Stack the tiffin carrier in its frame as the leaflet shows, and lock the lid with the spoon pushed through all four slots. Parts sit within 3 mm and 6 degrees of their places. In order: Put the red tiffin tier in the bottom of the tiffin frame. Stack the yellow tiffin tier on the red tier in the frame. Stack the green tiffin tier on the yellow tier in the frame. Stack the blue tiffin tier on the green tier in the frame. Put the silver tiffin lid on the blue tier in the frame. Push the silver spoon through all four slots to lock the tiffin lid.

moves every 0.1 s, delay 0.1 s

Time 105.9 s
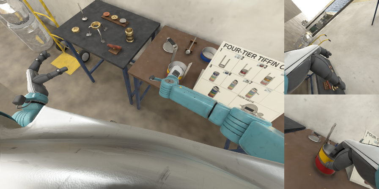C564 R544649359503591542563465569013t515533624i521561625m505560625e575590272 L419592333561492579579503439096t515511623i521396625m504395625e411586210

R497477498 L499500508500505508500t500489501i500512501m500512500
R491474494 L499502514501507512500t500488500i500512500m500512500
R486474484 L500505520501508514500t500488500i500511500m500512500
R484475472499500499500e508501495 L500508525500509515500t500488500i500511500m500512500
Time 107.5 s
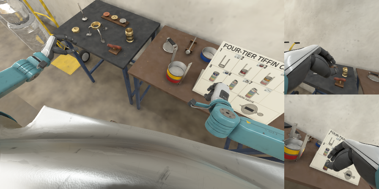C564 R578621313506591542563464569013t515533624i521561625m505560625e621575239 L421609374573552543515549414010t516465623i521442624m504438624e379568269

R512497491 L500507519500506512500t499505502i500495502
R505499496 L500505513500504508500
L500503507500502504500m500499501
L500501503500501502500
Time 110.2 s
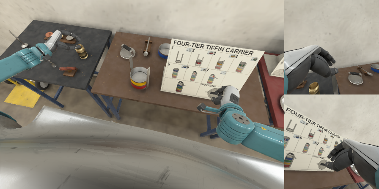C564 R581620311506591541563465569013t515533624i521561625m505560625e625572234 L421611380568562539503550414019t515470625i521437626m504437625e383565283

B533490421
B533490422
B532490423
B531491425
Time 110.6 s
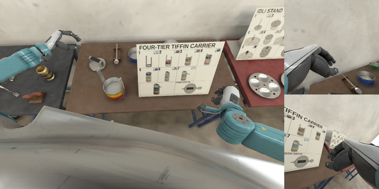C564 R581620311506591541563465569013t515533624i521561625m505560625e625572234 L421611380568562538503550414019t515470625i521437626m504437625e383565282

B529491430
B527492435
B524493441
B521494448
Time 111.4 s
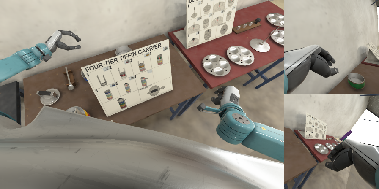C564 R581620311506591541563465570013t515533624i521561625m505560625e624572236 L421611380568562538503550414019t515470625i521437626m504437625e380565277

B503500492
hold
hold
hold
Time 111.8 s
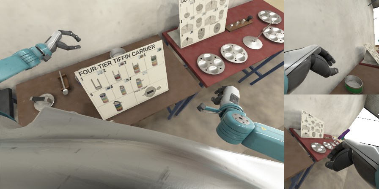C564 R581620311506591541563465569013t515533624i521561625m505560625e624572236 L421611380568562539503551414019t515470625i521437626m504437625e381565277

hold
hold
hold
hold
R500504500e496511492 L500504500e500502501
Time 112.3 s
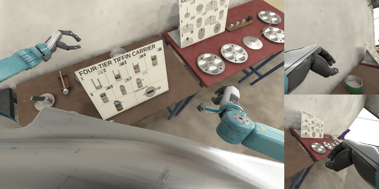C564 R581620311506591541563465569013t515533624i521561625m505560625e624572236 L421611380568562539503551414019t515470625i521437626m504437625e381565277

R500512500e491528482 L500512500e499508502
R500520500e487541476 L500520500e499515503
R500525500e484546475 L500525500e500520503
R500526500e482545475 L500526501e500522503
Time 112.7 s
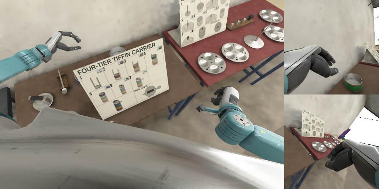C564 R581621310506591540563465570013t515533624i521561625m505560625e619582226 L420612379568562539503550414019t515470625i521437626m504437625e380566278

R500524500e482542478 L500524501e500521502
R500522500e479541478 L500522500e499519502
R500518500e475541477 L500518500e497516501
R500511500e471538477 L500511500e496510500
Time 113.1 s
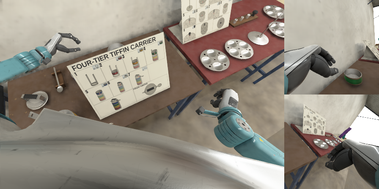C564 R580622308506591540563465570013t515533624i521561625m505560625e609590215 L420613377568562539503551414019t515470625i521437626m504437625e379565276

Re476524483
hold
hold
R500501499
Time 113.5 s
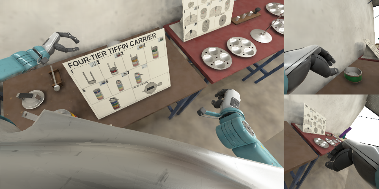C564 R580620307506591541563465570013t515533624i521561625m505560625e603593210 L420611376568562539503551414019t515470625i521437626m504437625e378562276

hold
R500500500 L501500500
L504501505500501503500
L508503511500503506500
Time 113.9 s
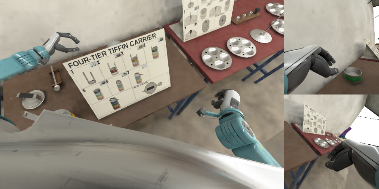C564 R580620307506591541563465569013t515533624i521561625m505560625e603593210 L420612377568563538502551414019t515470625i521437626m504437625e379562276

L513506517500505510500
L517508521500506512500
L521508524500507514500
L525509524500508515500
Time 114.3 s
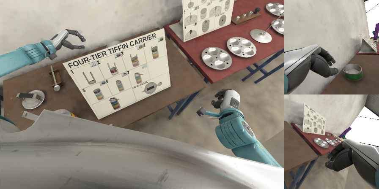C564 R580620307506591541563465569013t515533624i521561625m505560625e603593210 L427615385560573533486550414019t515470625i521437626m504437625e383562286

L531511521500507516500
L537513518500507516500
L541515514501507515500
L541518511501507515500
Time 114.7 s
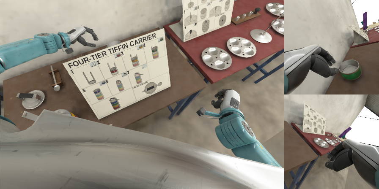C564 R580620307506591541563465569013t515533624i521561625m505560625e603593210 L439620392547584528468545417019t515470625i521437626m504437625e390561296

L535523505500506513500
L526525501500505511500
L515522498500504507500
L507515498500502504500
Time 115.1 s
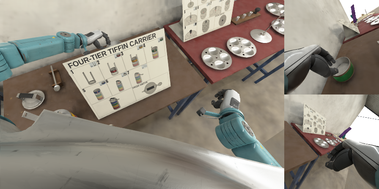C564 R580620307506591541563465569013t515533624i521561625m505560625e603593210 L452630394534591525454539420019t515470625i521437626m504437625e399562305

L502509498500501502500
L501504499
hold
hold
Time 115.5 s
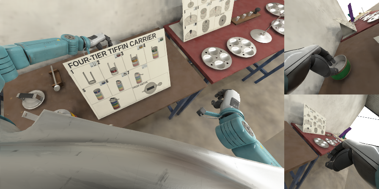C564 R580620307506591541563465569013t515533624i521561625m505560625e603593210 L453633393532592524452538421019t515470625i521437626m504437625e401564306

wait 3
L499507500
L499515501500500501500
L500521501
L500521501
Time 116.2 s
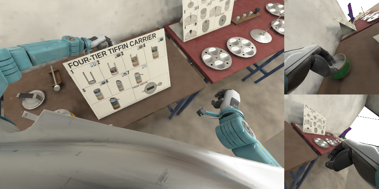C564 R580620307506591541563465569013t515533624i521561625m505560625e603593210 L453637394531592524452537421019t515470625i521437626m504437625e405568306

L499518500
L499513499
L500507500
hold
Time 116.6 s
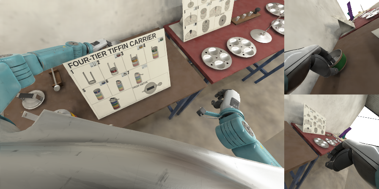C564 R580620307506591541563465569013t515533624i521561625m505560625e603593210 L452644393531592524451537421019t515470625i521437626m504437625e409572305

hold
L500500500
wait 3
Lt500493500i500506500m500505500
hold
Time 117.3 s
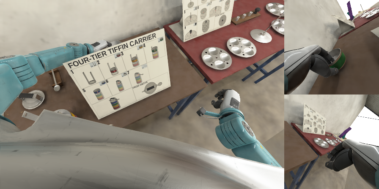C564 R580620307506591541563465569013t515533624i521561625m505560625e603593210 L453644393531592524451537421017t515469625i521438626m504437626e409572305

Lt500493500i500506500m500506500
Lt500494500i500507500m500506500
Lt500499500i500506500m500506500
Li500506499m500506499
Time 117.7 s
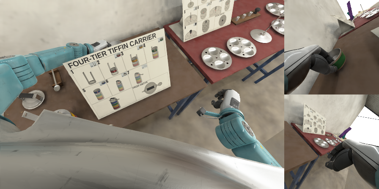C564 R580620307506591541563465569013t515533624i521561625m505560625e603593210 L453644393531592524452537421002t515462625i521445626m504445626e409572305

Lt500494498m500501499
Lt501486495i499507497m500501498
L500495499t502479493i499509496m500502498
L499485498500501500500t502480493i499511495m500504498
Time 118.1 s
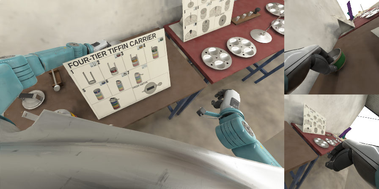C564 R580620307506591541563465569013t515533624i521561625m505560625e603593209 L453644393531592524451537421000t515461624i521447626m504446625e408572305

L497473494500503500500m500505498
L494463487500505500500t502483494i499512495
L486459482500508499500m501506497
L476458481500512499500
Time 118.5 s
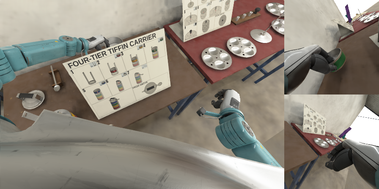C564 R580620307506591541563465569013t515533624i521561625m505560625e603593209 L450630389532592522446537424000t515460624i522446626m504445625e396560303

L470461483500515500500
L470466486500516500500
L476474489500514499500
L483482493500510499500
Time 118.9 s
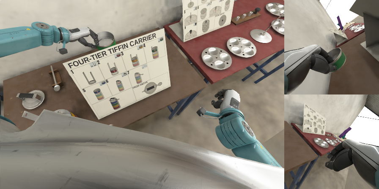C564 R580620307506591541563465569013t515533624i521561625m505560625e603593209 L438616382536592515432537437000t515459624i522446626m505445625e388551299

L490489496500506500500
L495495498500503500500
hold
hold
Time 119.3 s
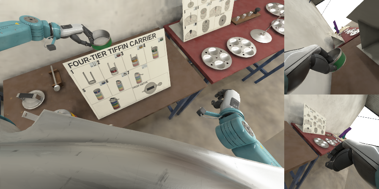C564 R580620307506591541563465569013t515533624i521561625m505560625e603593209 L435613381537592513428537441000t515460624i522446626m505445625e387550299

hold
Lt503483494
hold
L501499500
hold
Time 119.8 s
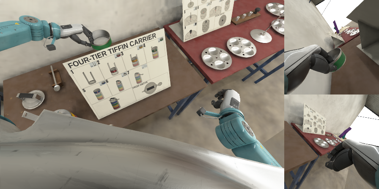C564 R580620307506591541563465569013t515533624i521561625m505560625e603593209 L436613381537592513428537441000t515459625i522446626m505445625e387550299

hold
L500500500
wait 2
B499500503
B497499510
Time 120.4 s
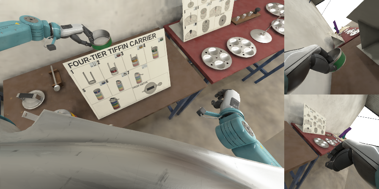C564 R580620307506591541563465569013t515533624i521561625m505560625e603593209 L436613381537592513428537441000t515459625i522446626m505445625e387550299

B495497520
B492495531
B489494541
B486493549
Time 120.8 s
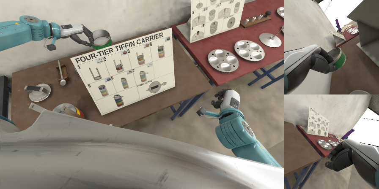C564 R580620307506591541563465569013t515533624i521561625m505560625e603593209 L436613381537592513428537441000t515459625i522446626m505445625e387550298

B484492557
B483491564
Lt504483493i498513495 B482490570
B481489574
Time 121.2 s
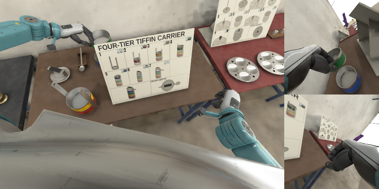C564 R580620307506591541563465569013t515533624i521561625m505560625e603593209 L436613381537592513429538441000t515459625i521446626m505445625e387550299

B480488577
B480488578
B480489578
Lm500504498 B480489577
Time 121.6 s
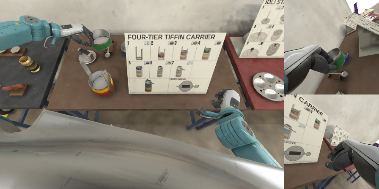C564 R580620307506591541563465569013t515533624i521561625m505560625e603593210 L436613381537592513429538441000t515459624i520446626m505446625e387550299

B480489574
B482490568
B484491562
B485492556
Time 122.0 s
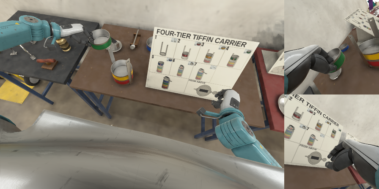C564 R580620307506591541563465569013t515533624i521561625m505560625e603593210 L436613381537592514429538441000t515459624i520446626m505446625e387550299

B487493548
B490495538
B493496528
B495497518
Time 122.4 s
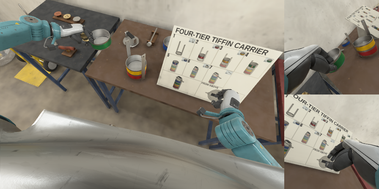C564 R580620307506591541563465569013t515533624i521561625m505560625e603593210 L436613381537592513429538441000t515459624i520446626m505446625e387550299

B498499508
hold
hold
hold
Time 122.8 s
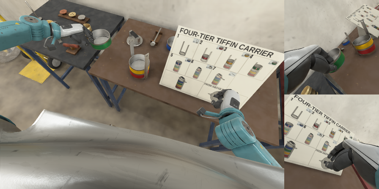C564 R580620307506591541563465569013t515533624i521561625m505560625e603593209 L436613381537592513429538441000t515459624i520446626m505446625e387550299

hold
hold
hold
L505500490500501500500
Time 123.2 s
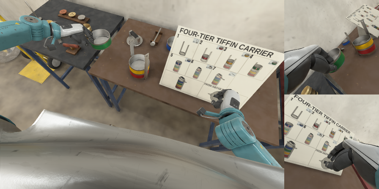C564 R580620307506591541563465569013t515533624i521561625m505560625e603593209 L436613381537592513428537441000t515459624i520446626m505446625e387550299

L510501479500503500500
L516500467500505500500
L521499460500506499500
L526497457500506499500
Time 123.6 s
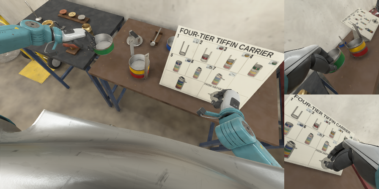C564 R580620307506591541563465569013t515533624i521561625m505560625e603593209 L442613369538592511425537445000t515459624i520446626m505446625e382548293

L530496457500505500500t502483493i500513494
L538496463500504500500
L544499471500503499500
L545502479500502499500
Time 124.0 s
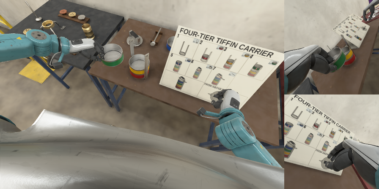C564 R580620307506591541563465569013t515533624i521561625m505560625e603593210 L455612354538592509422537450000t515460624i522447625m505445625e379545289

L541503484500502499500
L530502489
L519501493500501500500
L510500497
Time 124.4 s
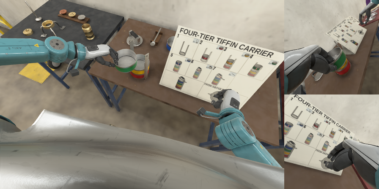C564 R580620307506591541563465569013t515533624i521561625m505560625e603593210 L471614348539592508421538451000t515459624i522447625m505445625e383545295

L505500499
hold
hold
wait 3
L506503505
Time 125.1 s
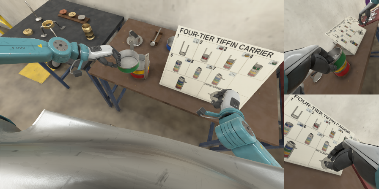C564 R580620307506591541563465569013t515533624i521561625m505560625e603593209 L472614348539592508421538451000t515459624i522447625m505445625e383545296

L513506511499500501500
L518508515
L519508517
L518508516t504483493i498512495
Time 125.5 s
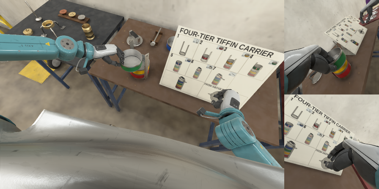C564 R580620307506591541563465569013t515533624i521561625m505560625e603593209 L477616352538592507421536451000t515459624i522447625m505445625e390547303

L518507515500500500500
L515506511
L511504508
L505502504
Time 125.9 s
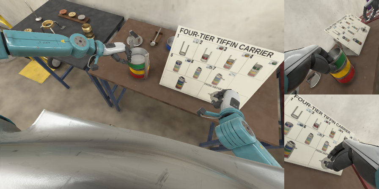C564 R580620307506591541563465569013t515533624i521561625m505560625e603593209 L484619358538592507421536451000t515459624i522447626m505445625e395549307

L502501502
hold
hold
hold
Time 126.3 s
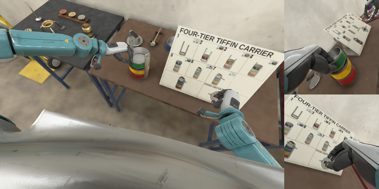C564 R580620307506591541563465569013t515533624i521561625m505560625e603593209 L485620359538592507421536451000t515459624i522447626m505445625e397550308

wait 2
L500500500
L500501500501500501500
L500502500
L500502500
L500504500
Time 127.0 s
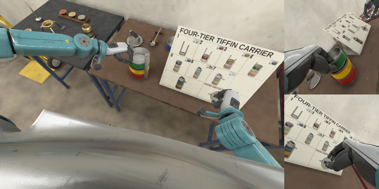C564 R580620307506591541563465569013t515533624i521561625m505560625e603593209 L485621359537593508420536451000t515459624i522447626m505445625e397550309

L500505500t502487495i498510496m500504498
L500504500t501496499i499503499m500501500
L500502500t500501500i500499500m500499500
Li501499500m500498500
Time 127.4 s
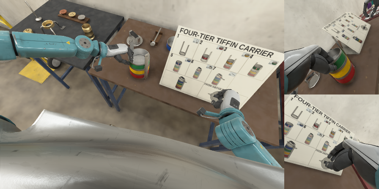C564 R580620307506591541563465569013t515533624i521561625m505560625e603593209 L485622359537593508420536451000t515460624i521446626m505445625e398552308

L500500500t500502500i501498500m500498500
L500499500t501502500i500498500m500497500
Lt501505500i500494500m500495500
Lt500505500i500495500m500497500
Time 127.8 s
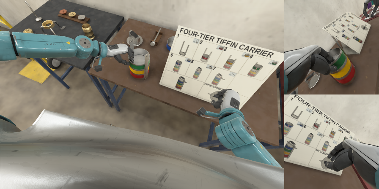C564 R580620307506591541563465569013t515533624i521561625m505560625e603593209 L485622359537593508420536451007t515463624i522442626m505441625e397551308

Li500497500
Li499499500
hold
hold
L499490500t500503500i500498500m500497500
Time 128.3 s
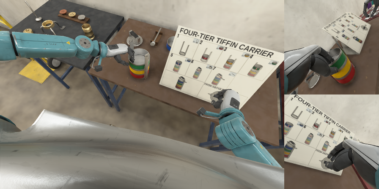C564 R580620307506591541563465569013t515533624i521561625m505560625e603593210 L485622359537593508420536451013t515467624i521439626m505440625e397551308

L498480499
L494473497500499500500t500502500
L487475496499498500500
L475480504499497499500
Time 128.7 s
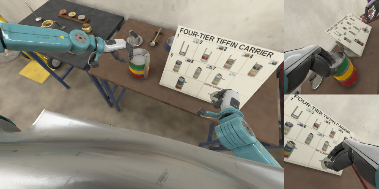C564 R580620307506591541563465569013t515533624i521561625m505560625e603593210 L482613358537593508421536450018t515470624i521437626m504437625e394542308

L466488515498495499500
L463500528498494499500
L466508536498493499500
L469512536498493499500
